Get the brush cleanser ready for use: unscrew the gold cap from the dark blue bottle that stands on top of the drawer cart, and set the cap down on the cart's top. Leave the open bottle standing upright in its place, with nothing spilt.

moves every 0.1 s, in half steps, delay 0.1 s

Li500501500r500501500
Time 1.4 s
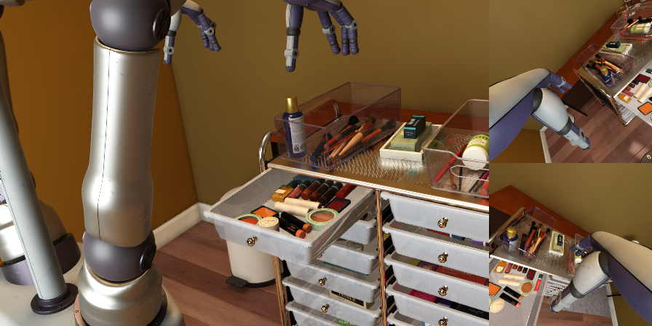C523 R524563513500600501579500561106t516488636i528615637m505616638r482616634 L459566573501600500420500440106t517512636i528385637m506384638r482384634

R499500504t500506501i499494501m500494500r501494500 L514506509499498493500t500494501i499506501m500506500r501506500
R498500510500496500500t500511501i499489501m500488500r501488500 L534514520496496484500t500489501i499511501m500512500r501512500
R497502517500494500500t500511501i499487500m500488500r501488500 L556526534492494474500t500488501i499513500m500512500r501512500
R497502520500494500500t500512500i499490500m500488500r501489500 L572536544486492463500t500488500i499511500m500512500r501512500
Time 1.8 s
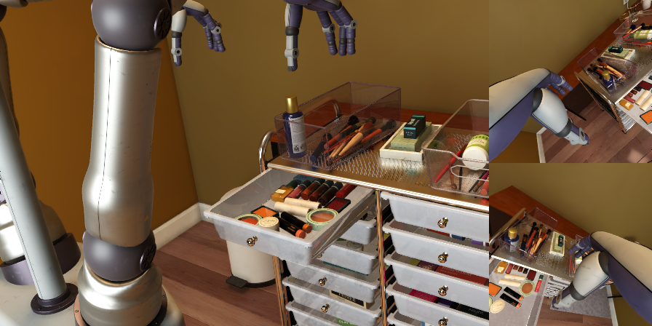C523 R523563515500600501578500562094t517496637i528606639m505607638r483607634 L464568576509600498422505438094t517504637i528394638m505393638r483393634

R496504524500492500500t500511500i499490500m500488500r501489500 L576544546481492457500t500499500i500499500m500501500r500505500
R494504528500492500500t500511500i499489500m500488500r501489500 L573544540476494456500t500484501i500507501m500506500r500506500
R494504534500490500500t500511500i499490500m500488500r501489500 L559542532473498459500t500498500i500503500m500503500r500502500
R494502537500488500500t500510500i499490500m500488500r501488500 L544538522473500462500t500498499i500502499m500505500r500503500
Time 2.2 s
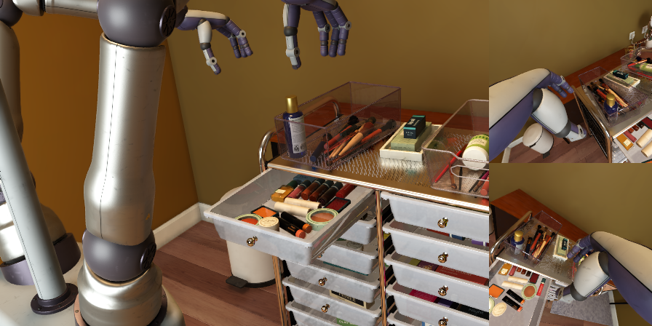C523 R522564520500600500574500567067t517509637i526593638m506593638r484594634 L482577584538591484428518433074t517492638i527402639m505400638r484402634

R491502540500488500500t500509500i500496500m500495500r500495500 L531530514473502467500t500503499i500501499
R491506545500486500500t500502500i500495500m500496500r500495500 L521524510478502474500t500487499i500507500m500505499
R491506548500484500500t500502500i500496500 L513514507480502480500t502465495i498520499m500512498
R491506548500484500500t500504499i500495499m500497499 L507512501482504484500t500502500i500501500m500500501
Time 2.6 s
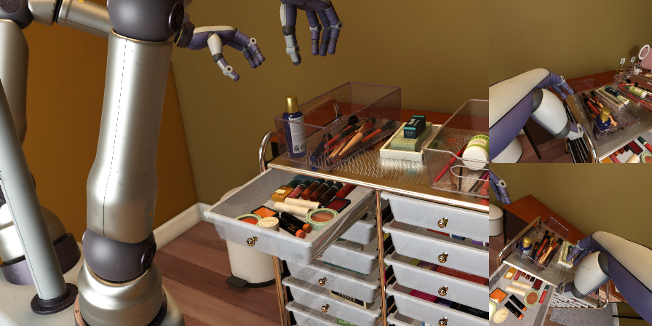C523 R520565529500600500567500574050t517518637i526585638m505584638r485585634 L489582586556577468431521430063t517486637i526407638m506406637r484403634

R491504548500486500500t501522495i499487497m500492498 L503510500485504487500i501494500m500496501
R491504551501486501500t500504500i500497500m500498500 L503510500487502490500
R491504551500484500500t500496501i500503501m500502501 L503506500489502491500
R490506549500484500500 L500506500490502493500
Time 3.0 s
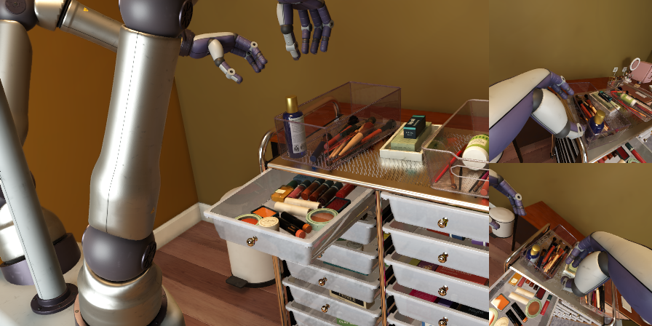C523 R518566540499600500558500581033t517529636i525577637m505579637r485584634 L490584586561567459432519430070t517491637i526405638m505404638r484403634

R490506549500484500500 L499506499490502493500
R491506548501484499500 L499506499490502493500
R491510548500486500500t500499500 L499506499489502491500
R491512548501486501500 L497506497489504491500
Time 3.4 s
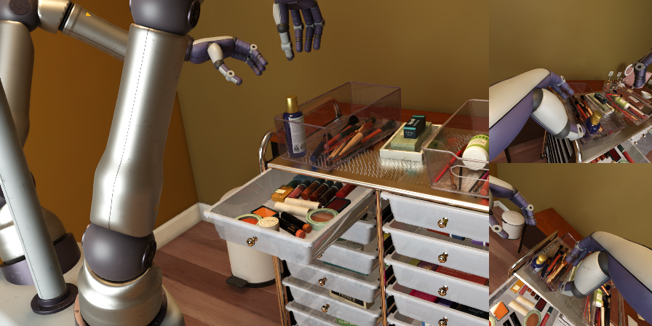C523 R517567550500600500549500587045t517521637i525582638m505583638r485584634 L490585586564562454431518429071t517492637i526405638m506404638r484403634

R491516548501484501500 L497506500489504494500
R491520545500484500500 L497504497489502494500
R493524541500486500500 L497504497490502493500
R493528535500486500500 L496504499489502491500
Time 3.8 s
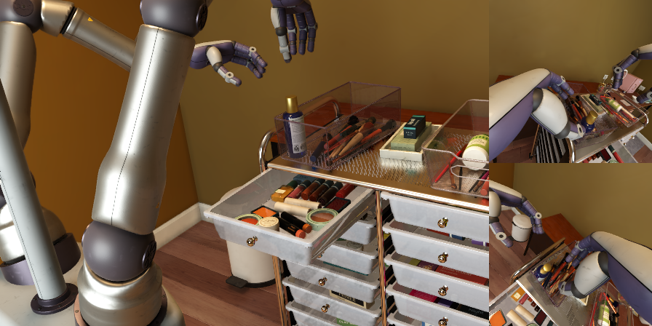C523 R514571561500600500537500593045t517521637i525582638m506583638r485584634 L489585585566553447431515429071t517492637i526405638m505404638r484403634

R495532530500488500500 L494504497486504491500
R497536525 L493504496485504493500
R497536520501498499500 L492504497482504490500
R497536514 L489504497480506489500
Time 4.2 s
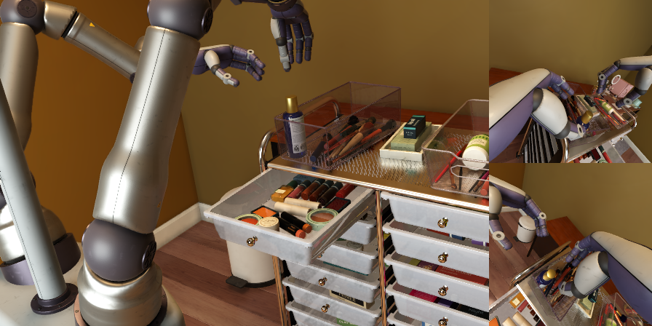C523 R513577567500600500531500595045t517521637i525582638m506583638r485584634 L488586584567545441430513430071t517492637i526405638m505404638r484403634

R497534508 L483504497476506487500
R497530506 L479502496472508486500
R499526504 L475500494469508483500
R500522503 L470498495466510483500
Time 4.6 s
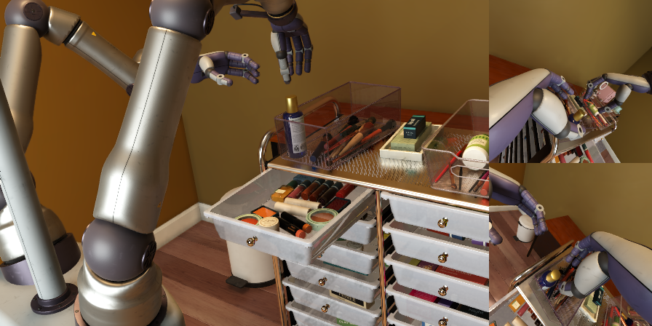C523 R513585569501600500531500595045t517521637i525582638m506583638r485584634 L485585583568527431428507431071t517492637i526405638m505404638r484403634

R500518500 L470496495469510486500
R500514500 L475496497475508488500
R500508500 L484496498483504491500
hold
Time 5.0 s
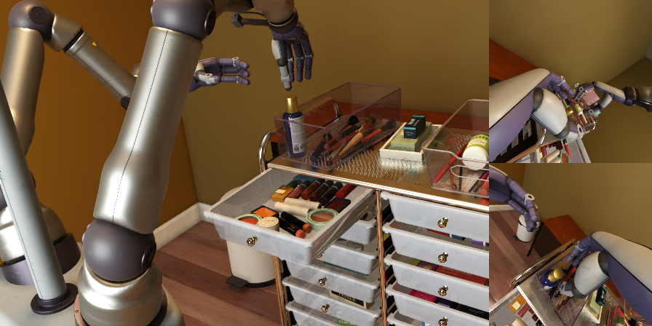C523 R513589569501600500531500595045t517521637i525582638m506583638r485584634 L478584581565502424424500435071t517492637i526405638m506404638r484403634

hold
R500502500t500501500i500498500m500499500r500499500 L500500500
R499514501500498503500t500505500i499494500m500494500r500494500
R496530504
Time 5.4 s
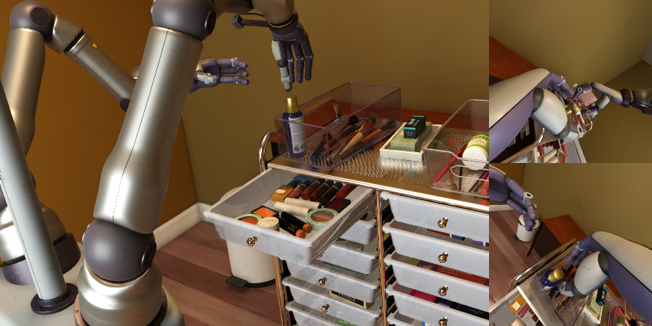C523 R513590570500600500531500595044t517521637i525581638m506582638r485583634 L478583582564500423423500436071t517492637i526405638m506404638r484403634

R497544506t500505500i499494500m500494500r501494500
R497548503t500504500i499494500m500494500r501494500
R499544501t500504500i499494500m500494500r501494500
R500532500t500504500i499494500m500494500r501494500
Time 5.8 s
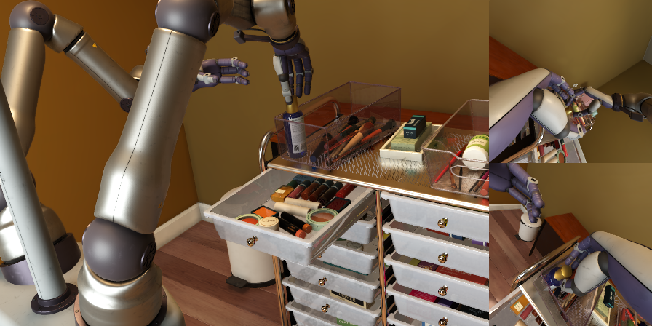C523 R512599570499600500530500595030t517527637i524573638m505574638r486575634 L478583582564500423423500436071t517492637i526405638m505404638r484403634

R500518500t500504500i499493500m500494500r501494500
Rt500505500i500499500m500494500r501494500
Rt499500500i500500499m500494500r501494500
Rt500499500m500494500r501494500
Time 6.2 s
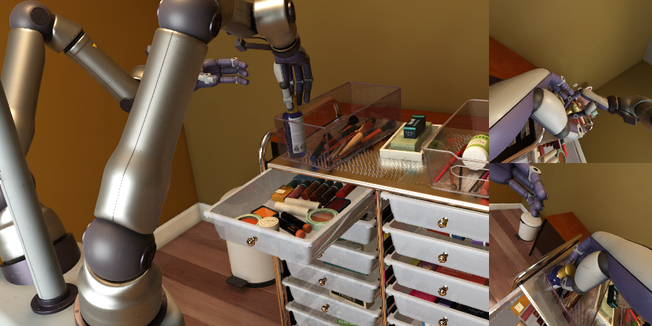C523 R512602571499600500530500595022t517530637i524570639m506567638r487567634 L478583582564500423423500436071t517492637i526405638m505404638r484403634

Rt500506499i499493499m500499499r500495500
Rt501515496i499489498m500498498
Rt501518496i499489498
Rm500497498
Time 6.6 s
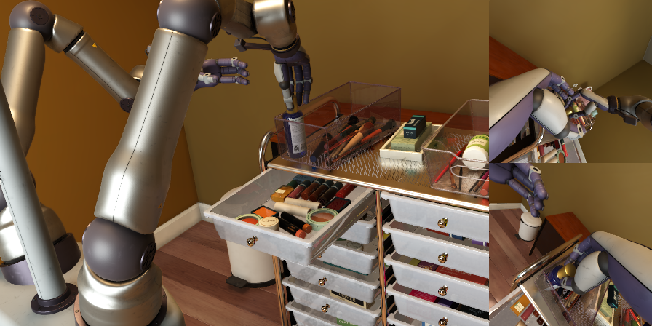C523 R512602570499600500530500595020t516530637i524568639m505566638r487562634 L478583582564500423423500436071t517492637i526405638m505404638r484403634

R500500500t502515496i499489496m500496498
R500484500t502514496i499488496
R501464499
R506438500t502516496i499487496m500495498 L504500493
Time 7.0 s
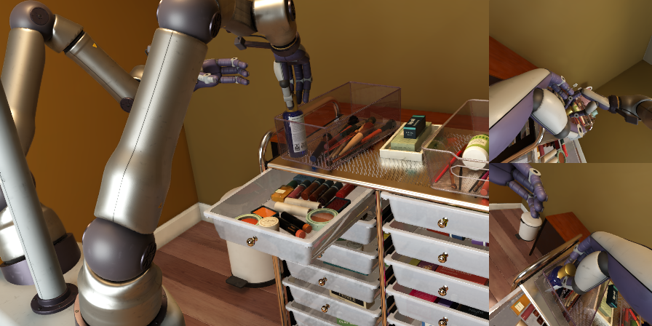C523 R512600570499600500530500595019t516531637i524569639m505566638r487561634 L478583582564500423423500436071t517492637i526405638m506404638r484403634

R511418500t503518495i499486496 L510500487
R511408500t503520494i499485495m500494498 L517500480
R507410499 L521500476
R500424494 L527500468
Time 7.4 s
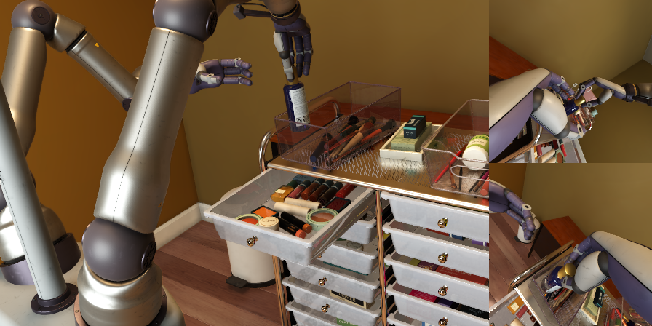C523 R514582570499600500530500595019t516532637i524569639m506566638r487561634 L481583578564500423423500436071t517492637i526405638m506404638r484403634

R493442487 L530500465
R483460472500502500500 L533500462
R472476457 L530500465
R467488443 L526500466
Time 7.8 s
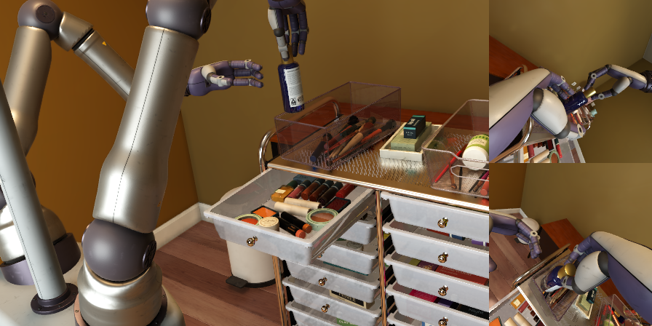C523 R512572567499600500531500595019t516532637i524568639m506565638r487561634 L486583572564500423423500436071t517492637i526405638m506404638r484403634

R464494435 L521500473
R468496442 L519500479
R476498459 L513500485
R487500476 L509500492
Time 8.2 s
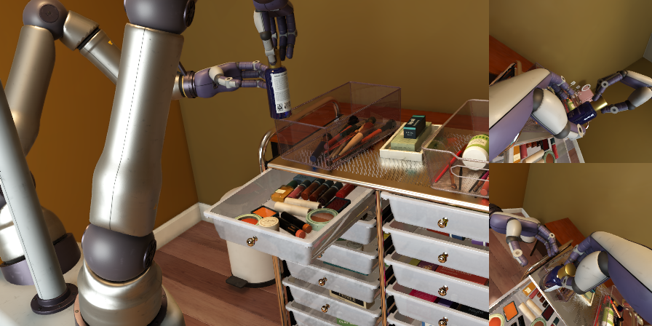C523 R505570554500600500531500595019t516532637i524568639m505565638r487561634 L491583566564500423423500436071t517492637i526405638m505404638r484403634

hold
hold
hold
hold
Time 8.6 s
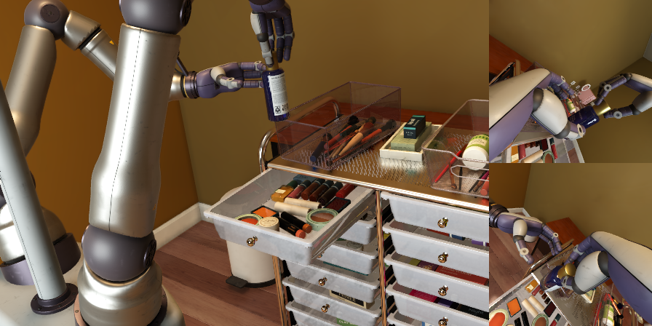C523 R503570551499600500531500595019t516532637i524568639m505565638r487561634 L492583565564500423423500436071t517492637i526405638m505404638r484403634

hold
L510500485501500499500t500495500i500504500m500505500r500504500
L524500468t500494500r500505500
L536500454i500504500m500505500r500505500
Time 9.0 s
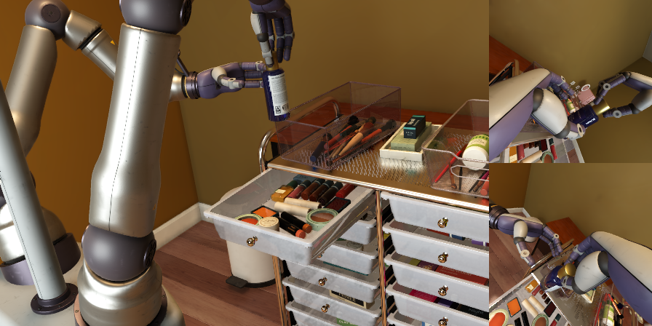C523 R503570551499600500531500595019t516532637i524568639m505565638r487561634 L493583564564500424424500436070t517492637i526406638m505405638r484404634

L540498449t500496500i500505500m500505500r500505500
L536500454t500496500m500505500r500505500
L527500468t500496500i500505500m500506500r500505500
L514500483t500496500i500505500m500506500r500505500
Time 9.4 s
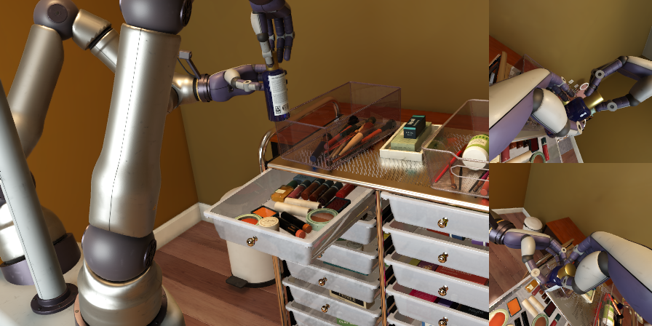C523 R503570551499600500531500595019t516532637i524568639m505565638r487561634 L501583553564500423423501436056t517485637i526412638m506413638r485412634

Lt500496500i500505500m500506500r500505500
L500500500t500496500i499505500m500506500r500505500
Lt500496500i499506500m500506500r500505500
Rt504519494i499484494m500495498 Lt500501500i499506500m500501500r500505500
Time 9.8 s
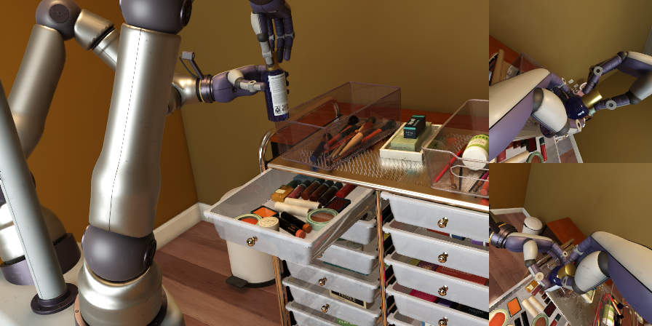C523 R503570551499600500531500595019t516532637i524568639m506565638r487561634 L503583551564500423423500436046t517481637i525418638m505419638r485418634

Li500502500r500505500
R500498500 Lt501479496i499511498m500507498r501506500
Lt503457486i498522493m500514495r500506499
Rt504525492i498482493m500494497 Lt506444476i498531489m500518493r501509497
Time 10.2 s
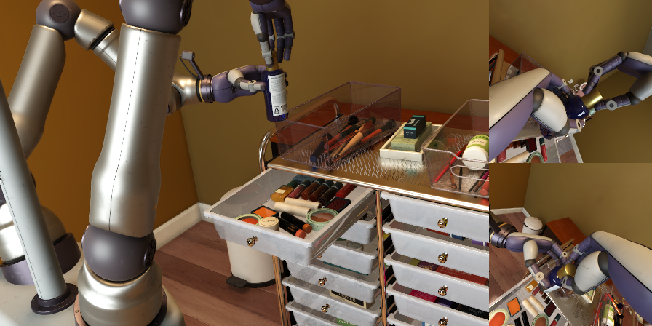C523 R503570551499600500531500595019t517531637i524568639m505565638r487561634 L503583551564500423423501436042t517480637i525422638m505421638r486422634

Rt506539483i498473488m500489495 Lr501510497
Rt507547476i497467484m500486493 Lt505445475i497532488m500519493
Rt508547476 Lt505445475r501508498
Rt508547476i497465483m500485493r500498500
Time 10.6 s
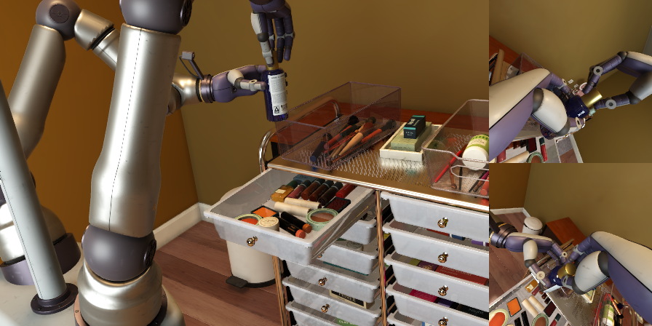C523 R503570551499600500531500595017t516533636i524569639m506565638r487561634 L502583551564500423423501436040t518479637i525422638m505422638r486423634

hold
hold
hold
R500498500500496500500 L501500499501506501500
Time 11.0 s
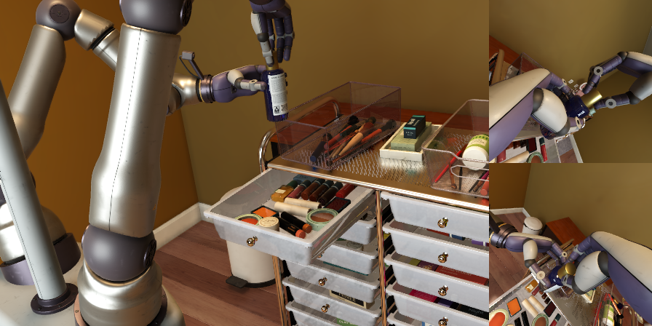C523 R503570551499600500531500595017t516533636i524569639m505565638r487559634 L502583551564500423423501436040t518479637i525422638m506422638r486422634

R500498500500490500500 L503500500500510500500
R499500501500484500500 L503500503500514500500
R499500501500482500500 L503500503500516500500
R499498501500482500500 L504500501500518500500
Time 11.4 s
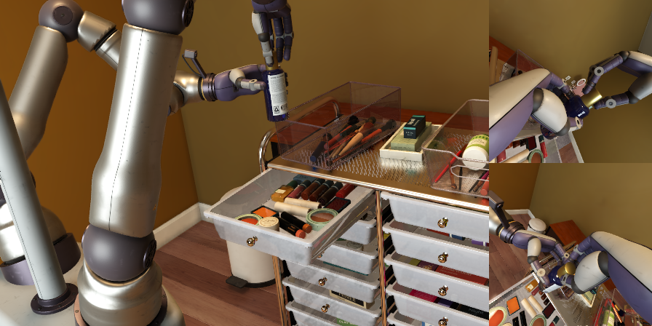C523 R504570551499600500523500597017t519533637i524569639m505564638r487559634 L503583552558500419419501442040t517479637i525422638m506422638r486422634

R497498500500482500500 L503500500500518500500
R497500500500484500500 L503500500500514503500
R497500500501486501500t500546476i497463481m500489494 L503500500500512503500
R497500500500488503500 L503502500500512500500
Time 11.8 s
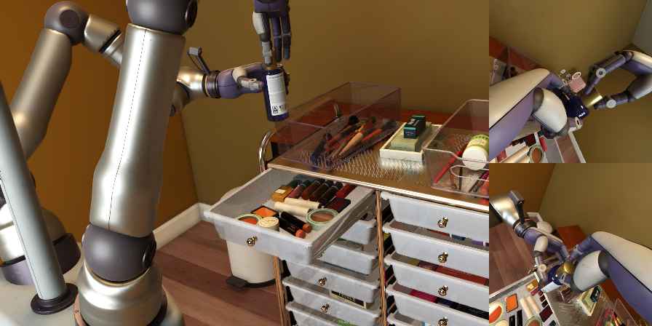C523 R504570551500600500512500599015t524534636i524570639m506561637r487559634 L503583551549500413413501451040t517480637i525423638m505423638r486423634

R496500501499488501500t497546476i497462481m500492495 L503502500500512500500
R497500500500490500500 L503502500499510501500
R497498500500490500500t495546476m500492496 L503500500499508501500
R499498501500490500500 L503500500501508501500
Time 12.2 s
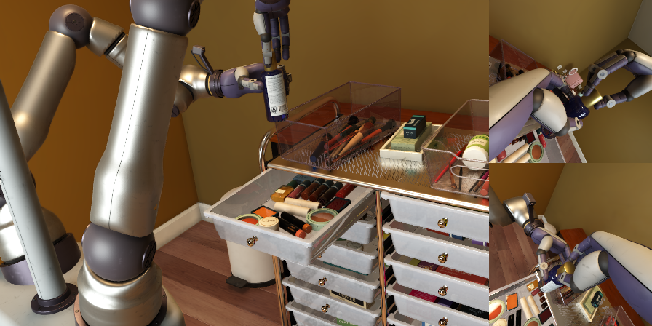C523 R503570551500600500505500600015t525534636i524570639m505561637r487559634 L503583551543500410410501457040t517480637i525423638m505423638r486423634

R499498501500490500500 L503502500501508501500
R499498499500492500500t493546476m500493496 L503502500500508500500
R497498500500492500500 L503502500499508501500
R497498500499490501500t491545476 L501502499499510501500
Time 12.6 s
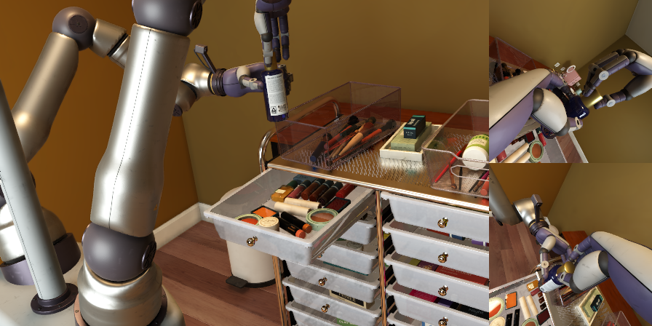C523 R503570551500600500500500600014t526534636i524570639m506560637r487559634 L503583552539500408408501461040t517480637i525423638m506423638r486423634

R497498500499490501500 L503500500501510501500
R497500500500490500500t489545477m500494497 L503502500501508501500
R497498500500490500500 L501502499499508501500i498529489m500517494
R497498500500490500500t487545476 L504502499499510501500
